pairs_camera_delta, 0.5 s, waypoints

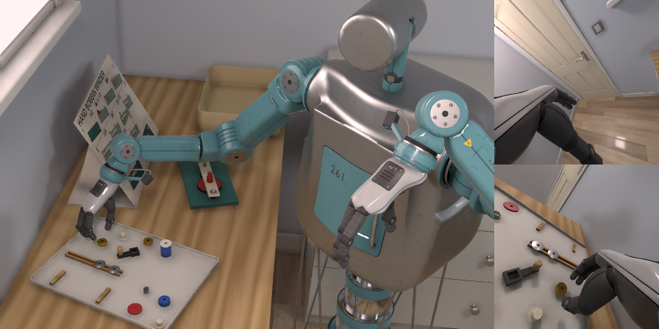R -375 167 1790, -5 83 55, -69 37 -62, 34, tips 15 21 124, 24 70 125, 6 70 125. L 182 116 1082, -5 83 55, 76 -33 56, 96, tips 15 12 123, 21 -106 124, 4 -106 125. Base. Camera 1188, 5 -83 -55

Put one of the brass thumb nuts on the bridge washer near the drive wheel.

R: position x=+6 y=+14 z=+2 rotation rx=-0.2 ry=-0.2 rz=-0.6 grip=-1 thumb thumb_x=+0 thumb_y=+1 thumb_z=+0 index index_x=+0 index_y=+0 index_z=+0 middle middle_x=+0 middle_y=+1 middle_z=+0 | L: position x=+0 y=+0 z=+0
